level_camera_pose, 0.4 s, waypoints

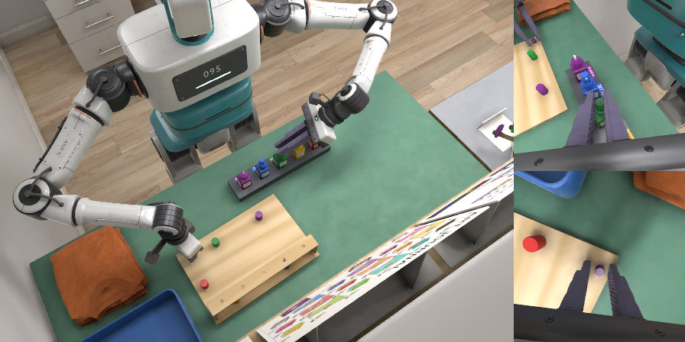R -230 1156 360, 0 100 0, -75 -1 66, 29. L 37 1059 641, -72 67 -15, -21 0 98, 14. Base. Camera 1178, -3 88 47, 100 3 0
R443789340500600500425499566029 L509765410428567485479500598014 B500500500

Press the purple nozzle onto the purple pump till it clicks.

R443789340500600500425499566000 L509763410428567485479500598000
